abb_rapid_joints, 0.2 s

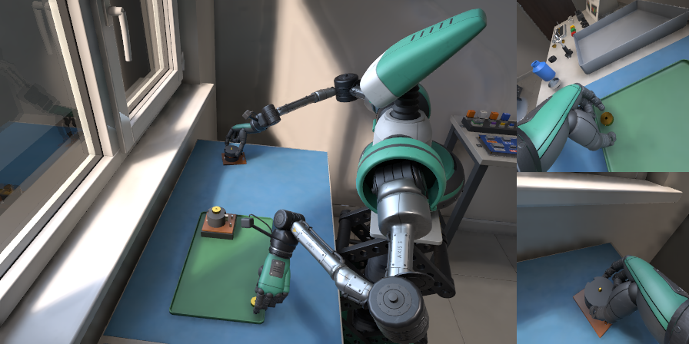R joints 81 58 -88 102 37 -53 105, 619 -216 47, 26 38 -89, 84 -55 0, 35, tips 14 12 125, 15 80 125, 6 45 63, -10 43 56, -22 42 51. L joints -23 75 7 140 31 -108 149, 327 404 23, 25 5 -97, 20 -98 0, 30, tips 15 -14 124, 15 -75 125, 6 -43 74, -10 -40 66, -22 -39 59. Torso joints 220. Base. Camera 195 963 835, 21 -79 -58, -96 -29 4
T_ROB_R: MoveAbsJ [81.2,57.6,-88.0,101.6,37.5,-52.7,105.2], vmax, fine, tool0;
T_ROB_R: g_MoveTo 35.3;
T_ROB_R: Set_thumb [14.1,12.1,124.6];
T_ROB_R: Set_index [14.7,79.9,125.4];
T_ROB_R: Set_middle [6.3,44.9,63.0];
T_ROB_R: Set_ring [-10.5,43.0,55.9];
T_ROB_R: Set_little [-22.2,42.3,50.6];
T_ROB_L: MoveAbsJ [-23.2,74.7,7.2,139.5,30.6,-108.2,148.8], vmax, fine, tool0;
T_ROB_L: g_MoveTo 29.8;
T_ROB_L: Set_thumb [14.8,-14.2,124.5];
T_ROB_L: Set_index [14.8,-74.8,125.3];
T_ROB_L: Set_middle [6.1,-43.3,74.1];
T_ROB_L: Set_ring [-9.7,-40.2,65.8];
T_ROB_L: Set_little [-21.6,-39.3,59.2];
Set_torso [220.0];
Set_base [0.0,0.0,0.0];

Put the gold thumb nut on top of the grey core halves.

T_ROB_R: MoveAbsJ [80.3,57.2,-88.1,101.0,36.5,-52.0,105.8], vmax, fine, tool0;
T_ROB_R: g_MoveTo 19.9;
T_ROB_R: Set_thumb [14.9,27.2,123.2];
T_ROB_R: Set_index [16.2,64.5,123.4];
T_ROB_R: Set_middle [6.3,44.9,62.9];
T_ROB_R: Set_ring [-10.7,43.3,55.8];
T_ROB_R: Set_little [-21.7,41.9,51.0];
T_ROB_L: MoveAbsJ [-22.4,74.9,6.0,139.1,30.5,-107.8,149.1], vmax, fine, tool0;
T_ROB_L: g_MoveTo 24.1;
T_ROB_L: Set_thumb [14.8,-18.2,124.5];
T_ROB_L: Set_index [14.8,-69.8,125.3];
T_ROB_L: Set_middle [6.1,-43.4,73.8];
T_ROB_L: Set_ring [-9.8,-40.3,65.3];
T_ROB_L: Set_little [-21.4,-39.3,58.9];
